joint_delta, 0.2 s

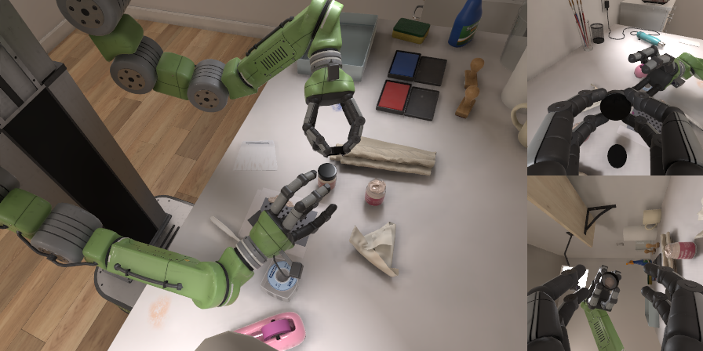R joints -5 -22 65 46 123 -64 100, 593 44 156, 51 83 22, 9 21 -97, 78, tips 18 -47 147, 18 47 147, -18 46 146, -18 -46 147. L joints 17 6 49 74 106 -128 83, 595 129 189, 37 -77 -52, -90 -43 -1, 21, tips 20 18 145, 18 -18 145, -18 -15 145, -18 17 145. Torso joints 565. Camera 703 -299 736, -32 49 -81, 91 39 -12

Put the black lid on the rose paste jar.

R518535479498471450438500t500500500i500500500m500500500r500500500 L486514544471476426596485t498473486i500539477m500536478r500462477
